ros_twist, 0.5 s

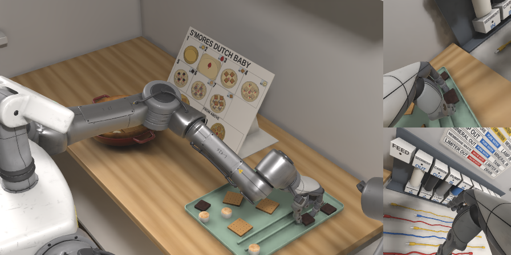R 714 -410 237, 0 0 -100, 97 -26 0, 104, tips 9 -10 133, 25 112 135, 7 113 135, -11 113 131. L 762 -27 30, 0 0 -100, -100 -7 0, 17, tips 15 -28 134, 16 -75 135, 7 -47 76, -11 -44 68. Base. Camera -81 -942 1163, 39 72 -57, 87 -48 -1

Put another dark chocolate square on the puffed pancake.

right_twist: {linear: {x: 0.000, y: 0.000, z: 0.000}, angular: {x: 0.00, y: 0.00, z: 0.00}}
right_gripper: {position: 0.104}
right_thumb: {thumb_x: 0.000, thumb_y: 0.000, thumb_z: 0.000}
right_index: {index_x: 0.000, index_y: 0.000, index_z: 0.000}
right_middle: {middle_x: 0.000, middle_y: 0.000, middle_z: 0.000}
right_ring: {ring_x: 0.000, ring_y: 0.000, ring_z: 0.000}
left_twist: {linear: {x: 0.000, y: -0.001, z: 0.040}, angular: {x: 0.00, y: 0.00, z: 0.00}}
left_gripper: {position: 0.002}
left_thumb: {thumb_x: 0.000, thumb_y: 0.000, thumb_z: 0.000}
left_index: {index_x: 0.000, index_y: 0.000, index_z: 0.000}
left_middle: {middle_x: 0.000, middle_y: 0.000, middle_z: 0.000}
left_ring: {ring_x: 0.000, ring_y: 0.000, ring_z: 0.000}
cmd_vel: {linear: {x: 0.000, y: 0.000}, angular: {z: 0.000}}
